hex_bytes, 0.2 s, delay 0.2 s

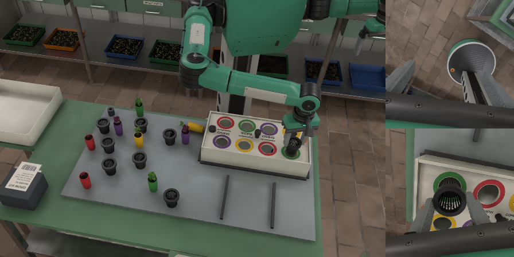R 365 961 849, -1 100 1, -99 -1 -17, 51. L 666 772 1131, 0 100 0, -99 0 -17, 110. Base. Camera 1110, 1 73 69, 100 -1 0

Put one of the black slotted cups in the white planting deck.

8027FD8E48008008008F7800800800800800800000800800800
